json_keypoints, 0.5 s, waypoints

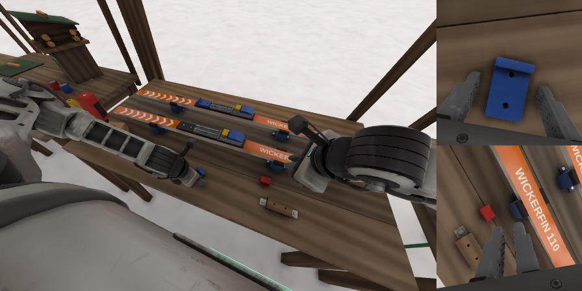R 371 -69 192, 45 22 -87, 88 -25 39, 13. L 307 208 18, 34 -12 -93, -33 -94 0, 68. Base. Head 23 52. Camera 110 29 518, 57 24 -78, 39 -92 0
{"right": {"points": [317.0, -95.2, 296.4, 356.1, -64.9, 185.8, 385.1, -73.2, 198.7]}, "left": {"points": [266.2, 222.1, 130.4, 292.4, 166.4, 18.4, 321.1, 249.3, 18.4]}, "base": [0.0, 0.0, 0.000], "head": [0.400, 0.899]}

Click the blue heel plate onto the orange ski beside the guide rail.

{"right": {"points": [317.0, -95.3, 296.4, 356.0, -65.0, 185.8, 385.1, -73.2, 198.7]}, "left": {"points": [266.1, 222.0, 129.2, 298.9, 185.2, 17.2, 314.5, 230.3, 17.1]}, "base": [-0.1, 0.0, 0.000]}
